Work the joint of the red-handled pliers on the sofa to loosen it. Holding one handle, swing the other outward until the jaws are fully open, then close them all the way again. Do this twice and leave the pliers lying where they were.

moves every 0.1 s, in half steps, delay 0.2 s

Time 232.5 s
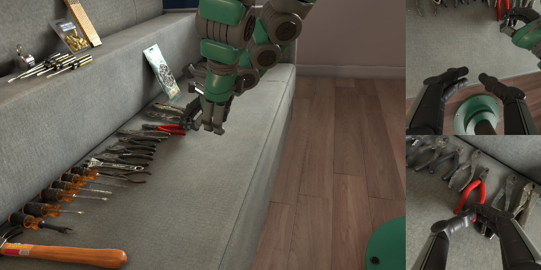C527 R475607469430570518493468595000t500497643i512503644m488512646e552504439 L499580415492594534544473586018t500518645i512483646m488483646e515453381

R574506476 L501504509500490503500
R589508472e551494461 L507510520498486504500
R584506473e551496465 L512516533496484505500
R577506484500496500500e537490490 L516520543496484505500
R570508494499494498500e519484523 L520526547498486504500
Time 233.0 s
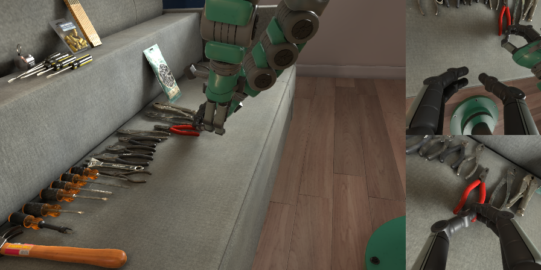C527 R487607465430569518493468595000t500497643i512503644m488513646e558502434 L500581417489594533539474588018t500518645i512483646m488483646e517454382

R564508500499490498500e508482549 L520528552498488504500
R566508506499486498500e506480572 L520530557498488504500
R569508514499482498500e506484597 L521532564496488505500
R565506517499480498500e509488607 L523534562497488502500
R560506518499480498500e512494608 L521530559498490504500
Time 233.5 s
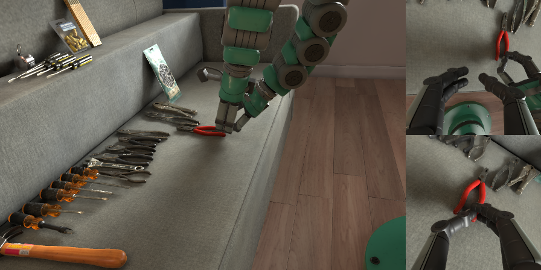C527 R505607463429569513486468594000t500498643i512503644m488513646e564498440 L504587429482594529529476593018t500518645i512483646m488483646e528462394

R551508515499482498500e512498598 L514524549498492504500
R544506513496486498500i500492496e512500585 L513520542500494503500
R534506510496488498500e511504566 L514518532
R529506506499492498500m500486495e509504550 L510512525500496503500
R518506504 L503506515
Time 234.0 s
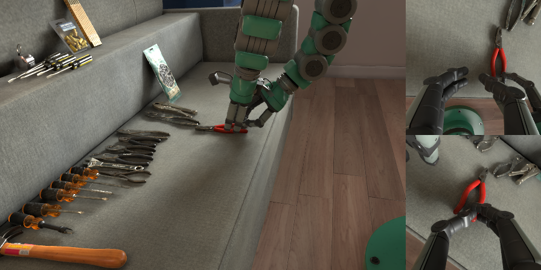C527 R518607466428569503472468591000t500498643i512503644m488513646e567495464 L509595443478594526522479595018t500518645i512483646m488483646e538469413

R507506502499498498500
L498500501
hold
hold
hold
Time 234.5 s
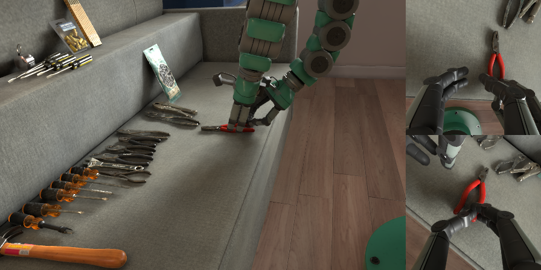C527 R522607467428569500469468590000t500498643i512503644m488513646e569495471 L510596446476594525520479596018t500518645i512483646m488483646e542471417

hold
hold
Le484496499
hold
hold
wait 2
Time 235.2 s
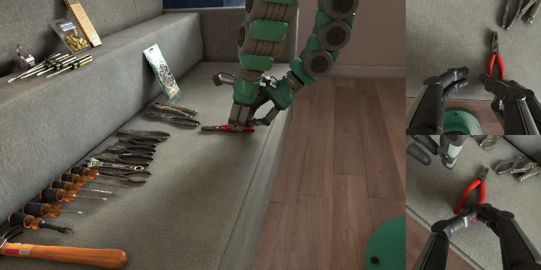C527 R522607467428569500469468590000t500498643i512503644m488513646e569495471 L510596446476594525520479596018t500518645i512483646m488483646e541470417

L501500509499500498500e485494513
L501498519496500498500e486492528
L498498528492498496500e487492547
L497498537491498494500
L495500534490498497500
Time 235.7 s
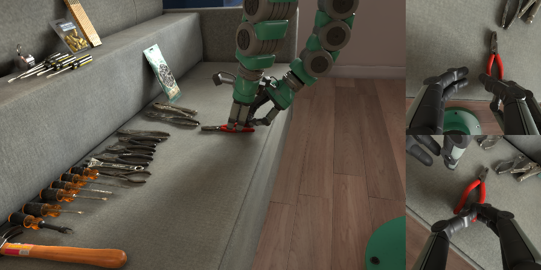C527 R522607467428569500469468590000t500498643i512503644m488513646e569495471 L510596448477594524520480596018t500518645i512483646m488483646e539470420

L498502524490498497500
L497504520490498497500
L497504517492498496500
L501506519492498496500
L502514523485498493500
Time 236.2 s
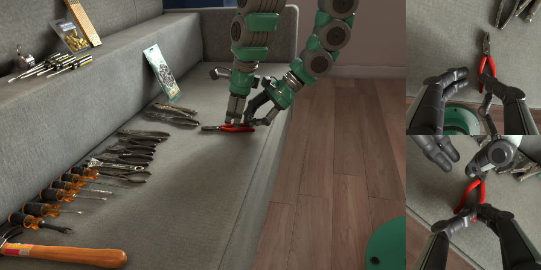C527 R522607467428569500469468590000t500498643i512503644m488513646e569495471 L509597455479597516518488598018t500518645i512483646m488483646e537469433

L500524530479496491500
L498526521480496493500
L498520511488496497500e496530505
L504516505492498496500e492526489
L504516505492498496500e492528486
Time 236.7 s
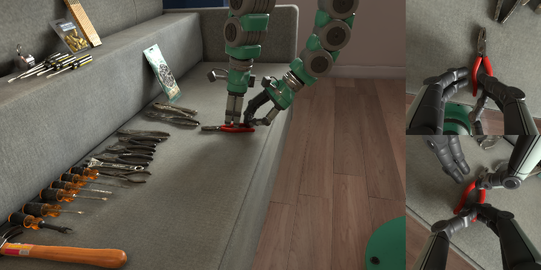C527 R522607467428569500469468590000t500498643i512503644m488513646e569495471 L509601461484599502515501599018t500518645i512483646m488483646e539474442

L504518502
L497518502499500498500
L497520500499500498500
R501506502 L500518500
L502512499
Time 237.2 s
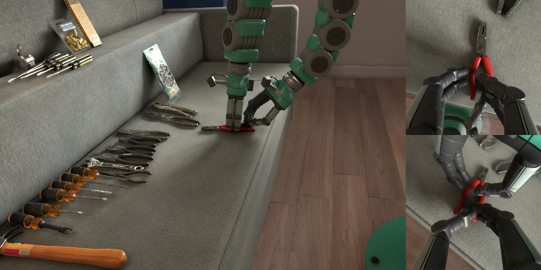C527 R522607467428569500469468590000t500498643i512503644m488513646e569495471 L509605462487599496514506599018t500518645i512483646m488483646e537481441

L500506500t500501501
Lt500501501i500501500m500501500
Lt500497501i500504500m500504500
hold
Lt500497501i500505500m500501500
Lt500496500i500505500m500499500
